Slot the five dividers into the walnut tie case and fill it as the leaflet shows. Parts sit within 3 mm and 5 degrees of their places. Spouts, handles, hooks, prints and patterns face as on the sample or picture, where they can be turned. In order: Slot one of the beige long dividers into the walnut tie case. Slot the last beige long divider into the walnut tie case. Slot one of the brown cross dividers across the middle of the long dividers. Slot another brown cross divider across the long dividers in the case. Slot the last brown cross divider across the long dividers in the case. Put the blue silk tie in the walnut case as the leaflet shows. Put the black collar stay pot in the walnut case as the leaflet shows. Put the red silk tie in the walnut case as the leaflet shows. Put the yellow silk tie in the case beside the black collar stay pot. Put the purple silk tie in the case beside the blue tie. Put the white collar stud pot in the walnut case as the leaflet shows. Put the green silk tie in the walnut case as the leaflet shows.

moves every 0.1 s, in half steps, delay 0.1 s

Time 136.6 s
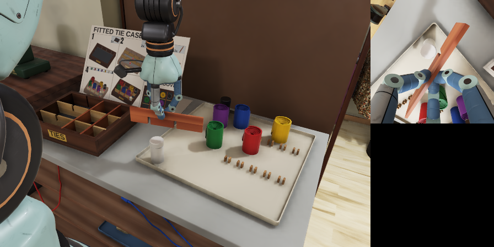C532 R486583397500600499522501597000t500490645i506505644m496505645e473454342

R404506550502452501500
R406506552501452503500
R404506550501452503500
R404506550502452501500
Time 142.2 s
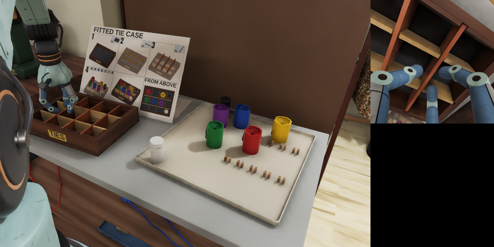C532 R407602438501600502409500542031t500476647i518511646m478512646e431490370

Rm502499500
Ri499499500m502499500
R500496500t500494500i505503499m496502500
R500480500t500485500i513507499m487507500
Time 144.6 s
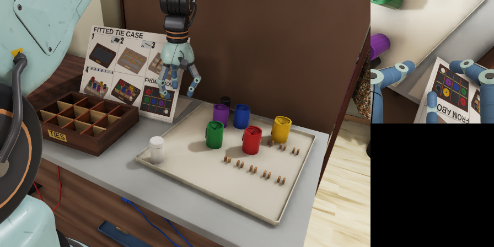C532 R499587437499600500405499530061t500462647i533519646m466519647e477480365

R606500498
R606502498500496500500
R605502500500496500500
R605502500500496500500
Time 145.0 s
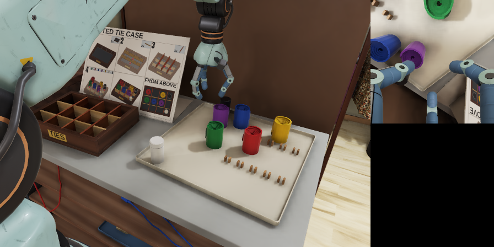C532 R523587437499600500404499527061t500462647i533519646m466519647e489488365

R600502499
R586506499498498499500
R569512499
R542522500501498498500
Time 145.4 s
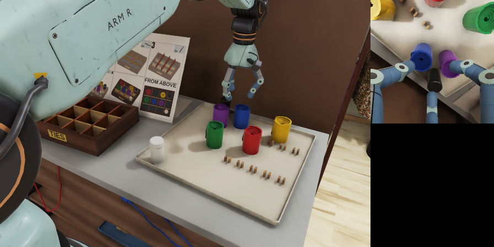C532 R543588437499600499403499525061t500462647i533519646m466519647e500501365

R520528499
R507520500
hold
hold
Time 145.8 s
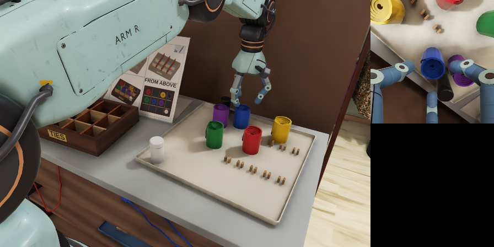C532 R547592437499600500403499525061t500462647i533519646m466519647e503509365

hold
R497512501
R500526500
R500534500
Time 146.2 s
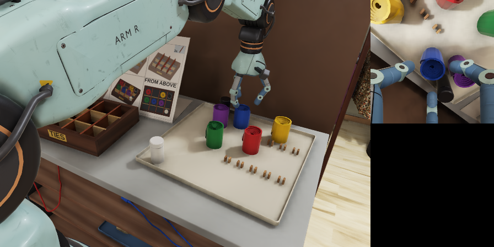C532 R547594437500600500403500525061t500462647i533519646m466519647e503509366

R500534500500498500500
R500530500
R500524500500500500500
R500514500
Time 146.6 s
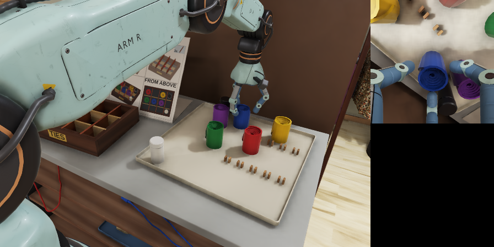C532 R547601437499600500403500524061t500462647i533519646m466519647e503514366

hold
hold
Rt500506500i495497500m505497500
Rt500501500i499499500m502499500
Rt500501500i499499500
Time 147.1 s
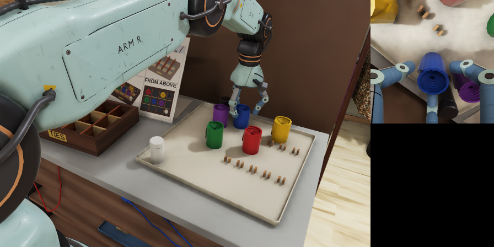C532 R547602437499600500403500524056t500464647i531518646m468518647e504515366

Rt500505500i496498500m504498500
Rt500505500
Rt500505500m504498500
Rt500505500i496498500m504498500
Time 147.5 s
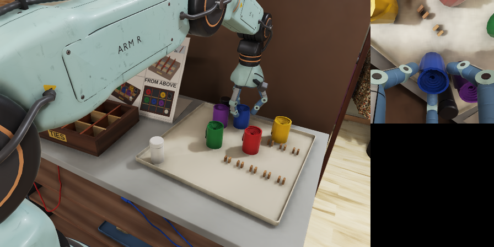C532 R547602437499600500403500524049t500468647i528516646m472516647e504515366

Rt500501500i499500500m501500500
Rt500501500i499499500m502499500
Rt500501499i498499499m502499499
hold
Ri498499500
R500496500
R500480500t500501500
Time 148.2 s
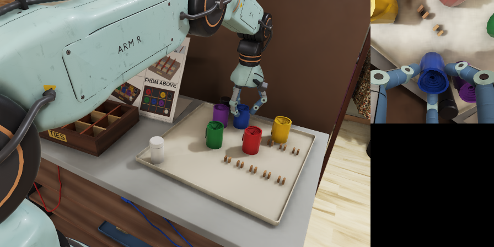C532 R547602437499600500403500524043t500471646i526515646m474515646e504515366

R500458500
R500430500
R498412499
R493408500
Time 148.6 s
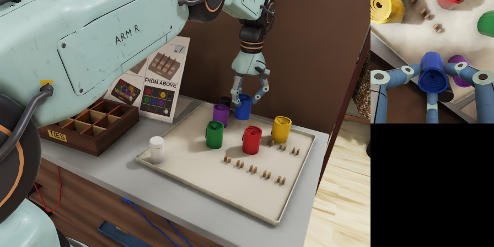C532 R547591437500600500403500524043t500471646i526515647m474515646e503509366

R483412500500504500500
R457428499500508500500
R431448498499512502500
R408470499499516502500
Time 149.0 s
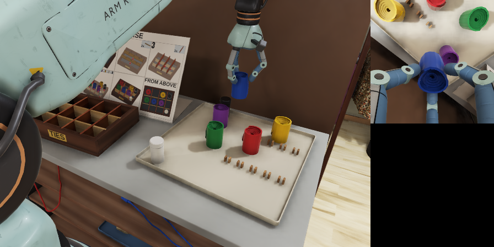C532 R540573437500600500404500528043t500471646i526515647m474515646e499496363

R396490499500518500500
R392502498500520500500
R392510498499520502500
R392514498499520502500
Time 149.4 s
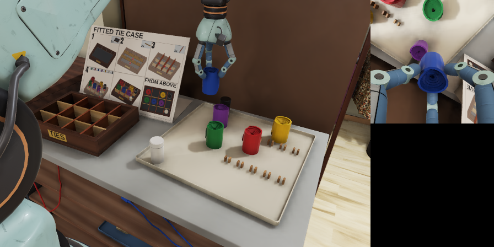C532 R518572436500600500409500542043t500471646i525515647m474515646e488481361

R393514499499518502500
R393514499500518500500
R393516499500520500500
R393516499499520502500
